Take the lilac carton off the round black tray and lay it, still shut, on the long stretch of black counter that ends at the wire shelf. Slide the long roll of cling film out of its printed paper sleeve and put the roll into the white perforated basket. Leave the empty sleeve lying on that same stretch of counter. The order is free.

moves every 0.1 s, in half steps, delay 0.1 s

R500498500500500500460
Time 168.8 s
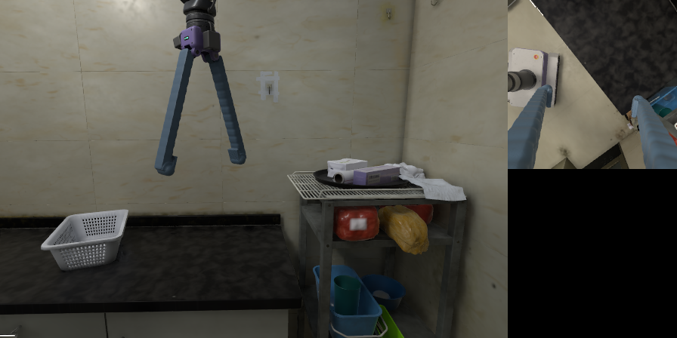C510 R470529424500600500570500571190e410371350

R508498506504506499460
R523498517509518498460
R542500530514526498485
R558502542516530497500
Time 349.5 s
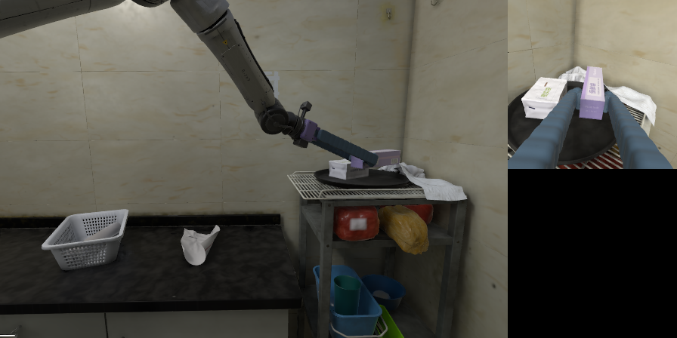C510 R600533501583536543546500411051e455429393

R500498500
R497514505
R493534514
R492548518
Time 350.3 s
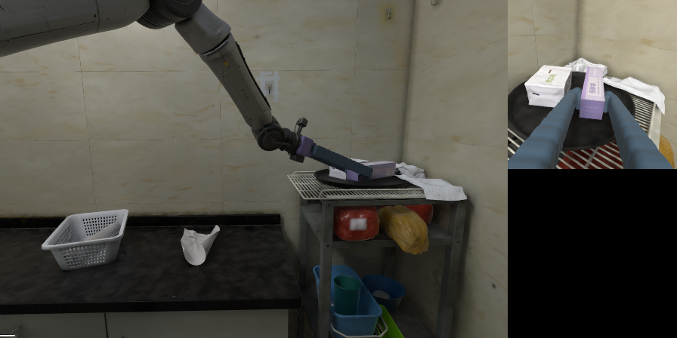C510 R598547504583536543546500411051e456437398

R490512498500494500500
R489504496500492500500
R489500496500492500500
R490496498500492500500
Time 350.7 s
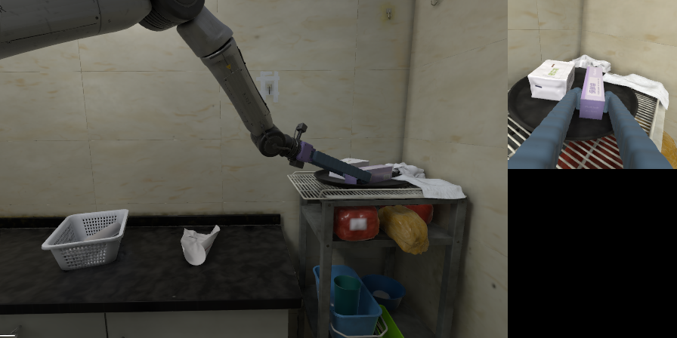C510 R596550504581536546549500413051e457439398

R489494496500492500500
R490496495500494500500
R492500497500494500500
R493500498
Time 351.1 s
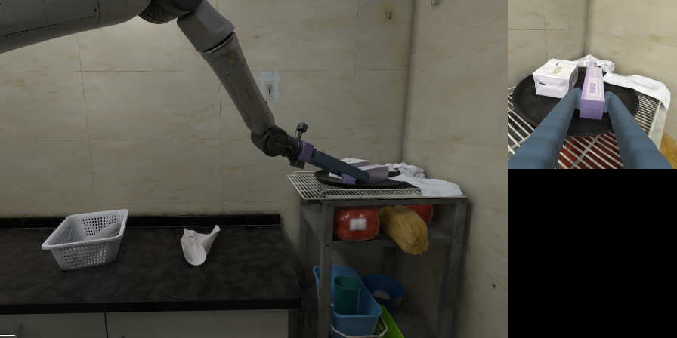C510 R594550504579536550554500416051e458436395

hold
hold
hold
R498476501
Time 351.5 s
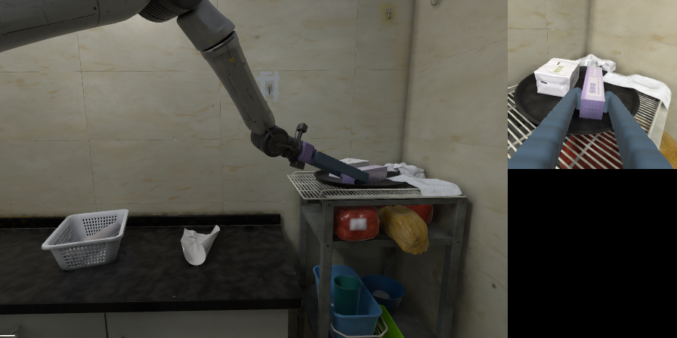C510 R594550503578536551555500416051e458435394

R498456501502500499500
R499452498
R500462500
R500478500
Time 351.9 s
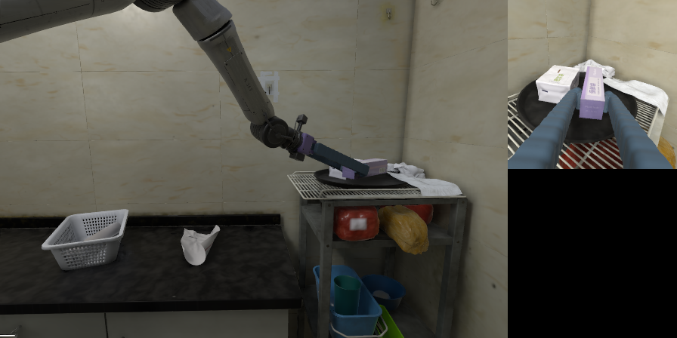C510 R593543504578536551555500416051e457431393

R500490500
hold
hold
R500498500
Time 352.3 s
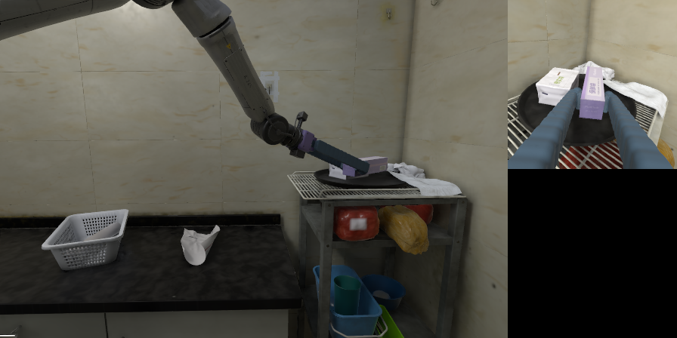C510 R594541504578536551555500416051e456430392

R500508500
R500520500
R500528500
R499528498
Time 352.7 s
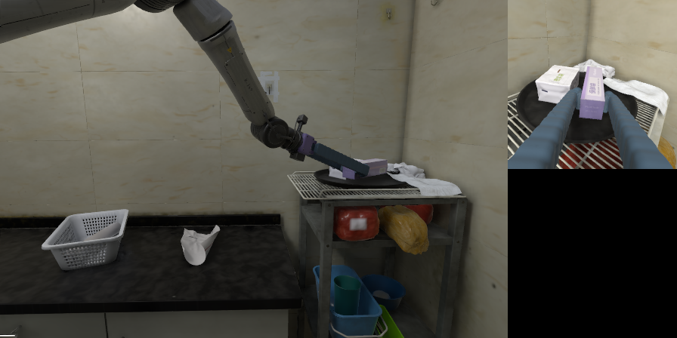C510 R594545504578536551555500416051e457433393

R499524498
R500516500
R500508500
hold
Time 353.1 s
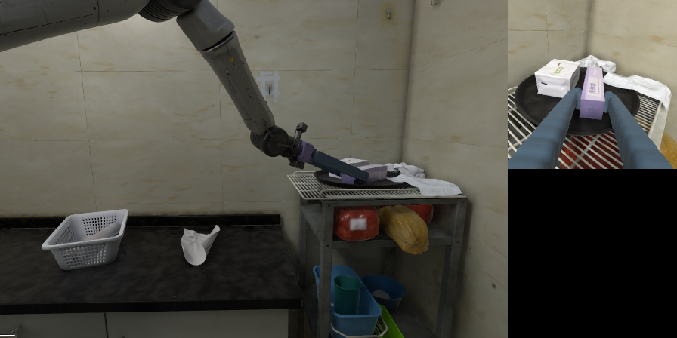C510 R594550504578536551555500416051e458435394

hold
hold
R500498500500500500525
hold
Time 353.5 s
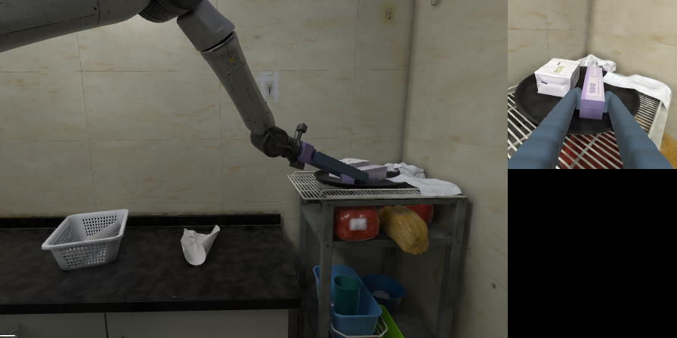C510 R593550504578536551555500416051e458435394

R500496500
hold
R499496498
R496478495
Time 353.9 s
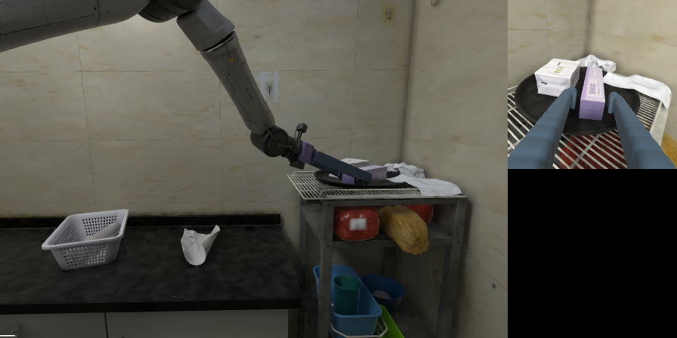C510 R594550504578536551555500416077e458435394

R496454493
R503434479
R519428464502502499500
R551452443503506497500
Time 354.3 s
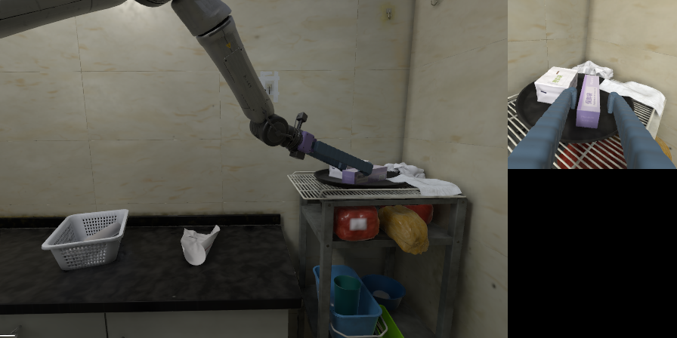C510 R594539501579535551554500416077e456429391

R579484426502508496500
R592500420503506495500
R594500419505506493500
R591500418503508495500
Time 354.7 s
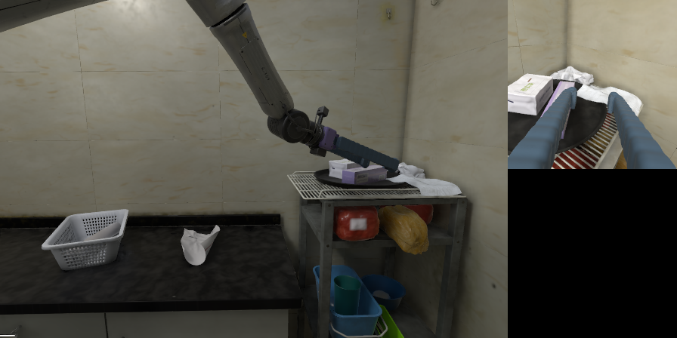C510 R611536485582532548551500414077e463428384

R591502421502510493500
R588498421503508492500
R583502425503508495500
R575504434503508495500
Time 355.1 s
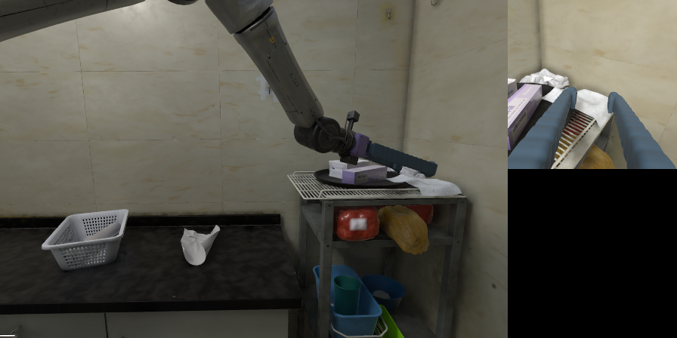C510 R630537468585528544546500411077e473434376

R560510447503506495500
R545524469502504496500
R531532481
R516530494500502497500
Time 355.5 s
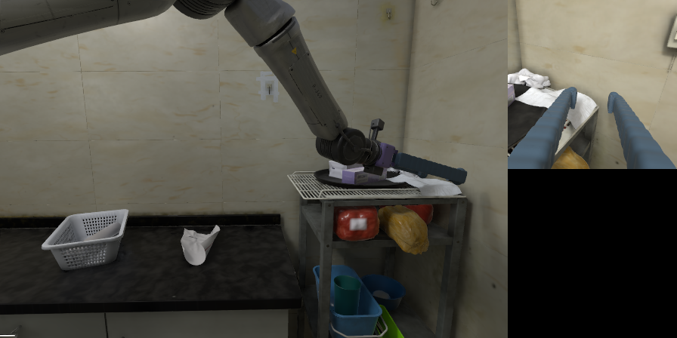C510 R643541458587525542543500410077e481441371

R508526501
R504514502
hold
hold
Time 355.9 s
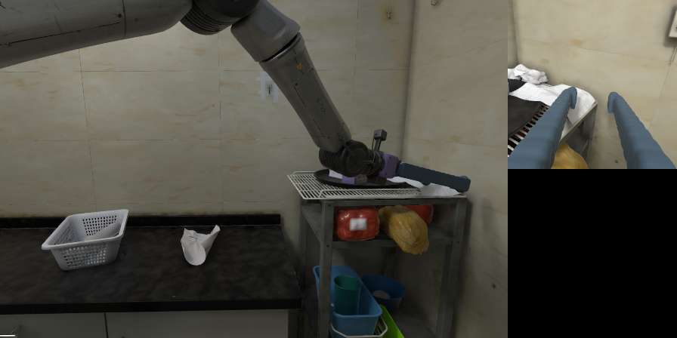C510 R645545458588524541542500409077e483447372

hold
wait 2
R500500500
R500502500
R500504500
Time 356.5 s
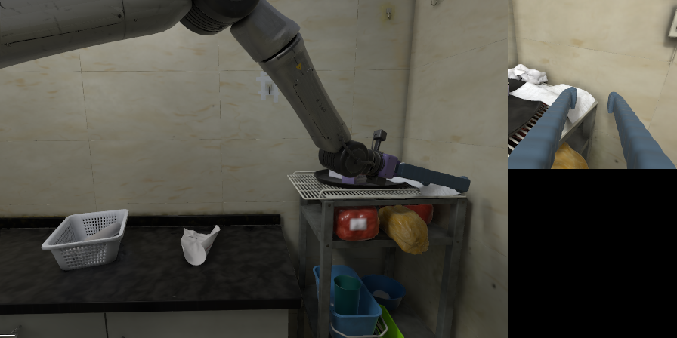C510 R645546458588524541542500409077e483448372

R498506501
R497506500
R499506498
R500506500
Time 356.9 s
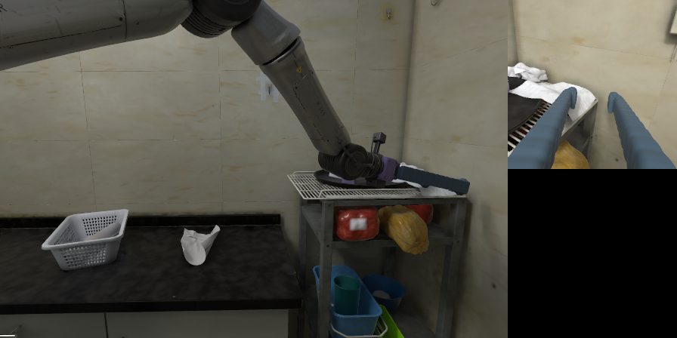C510 R644547458588524541542500409077e484449373

R501506502
R500498500
hold
hold
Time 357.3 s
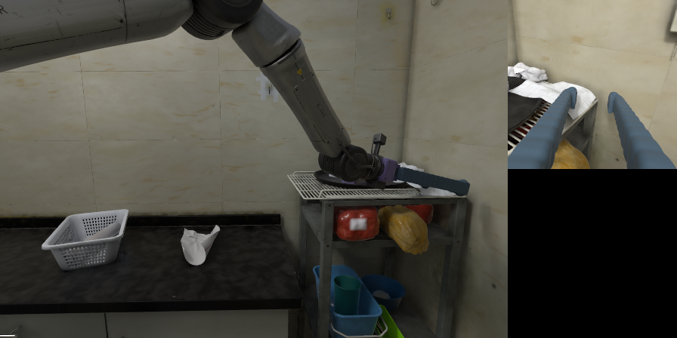C510 R645548458588524541542500409077e484449373

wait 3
R499500498
R499504496
R501506492
R499508490
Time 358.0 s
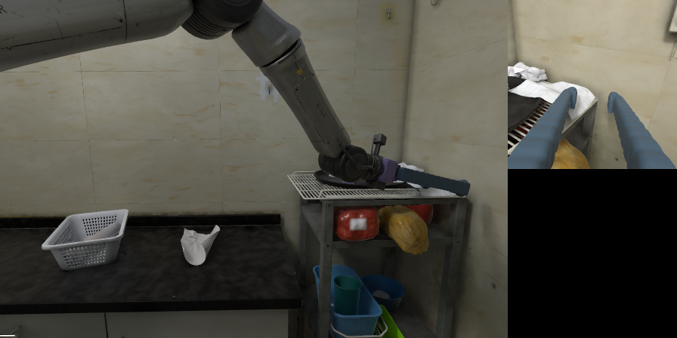C510 R645548457588524541542501409077e484449372

R499510487
R499514487
R501516489
R501516492
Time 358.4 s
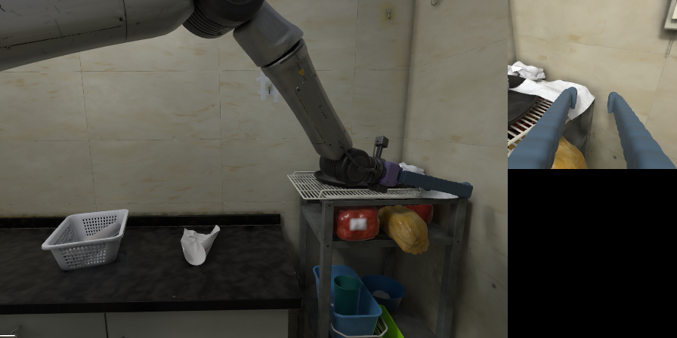C510 R645550454588524541542501409076e485449371

R499514493
R498516489
R500516482
R500512479
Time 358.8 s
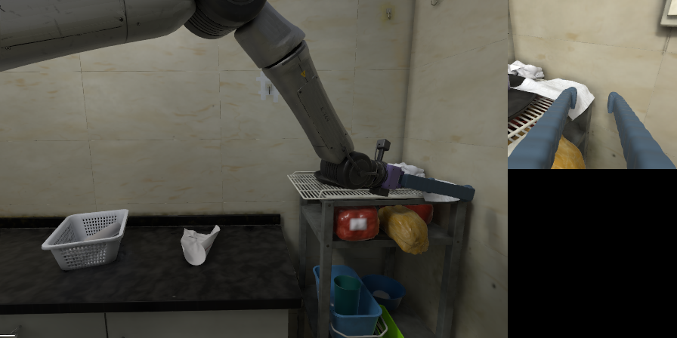C510 R644552452588524541542502409076e486450370

R500482482
R498466483
R501444492
R500434500
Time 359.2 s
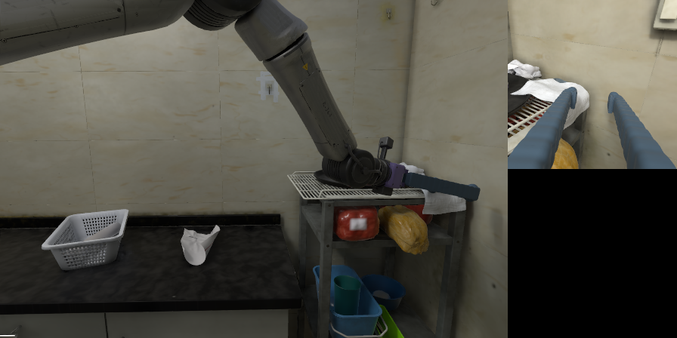C510 R644548448588524541542500409077e486447368

R500450503
hold
hold
hold
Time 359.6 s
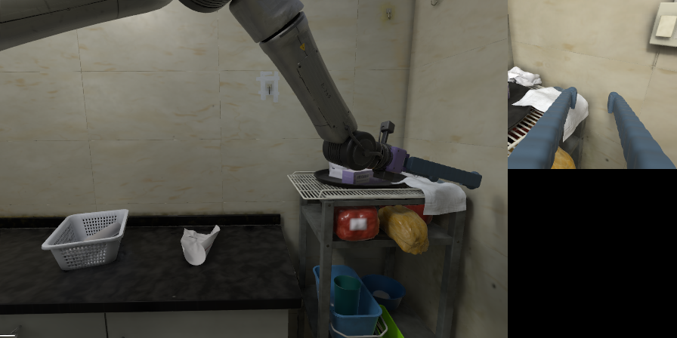C510 R645541449588524541542500409077e483440367

hold
hold
hold
hold
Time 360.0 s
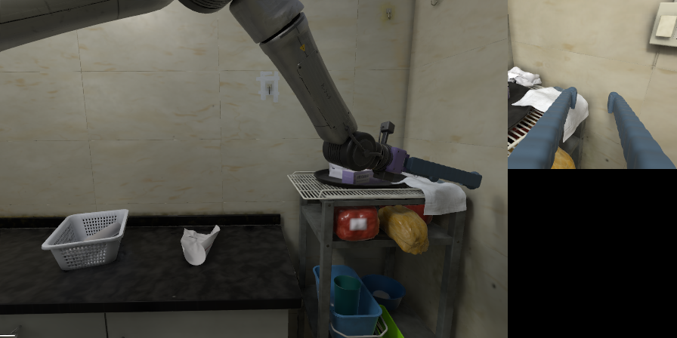C510 R645541449588524541542500409077e483441367

hold
hold
hold
hold
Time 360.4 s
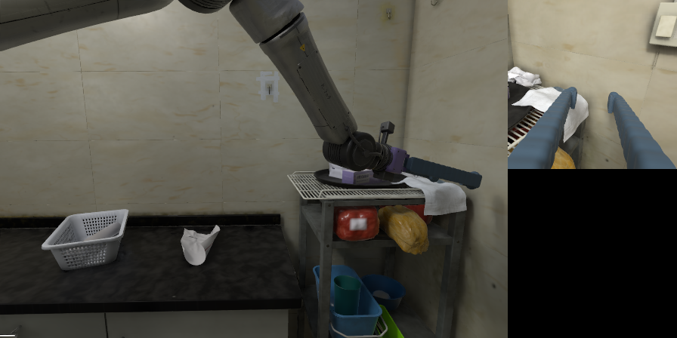C510 R645541449588524541542500409077e483441367

hold
hold
hold
hold
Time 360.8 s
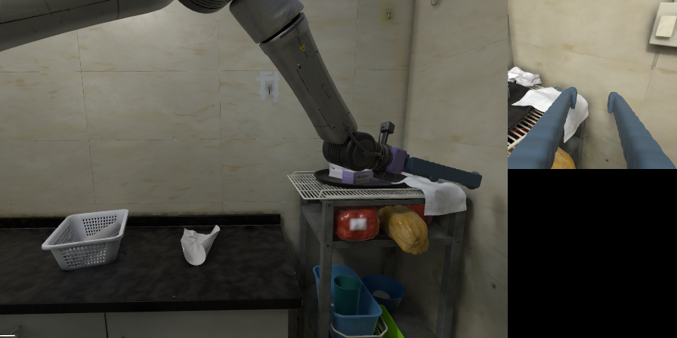C510 R645541449588524541542500409077e483441367

hold
R484484512500500500504
R466470525
R443460541498500501500
R427462556498498504500
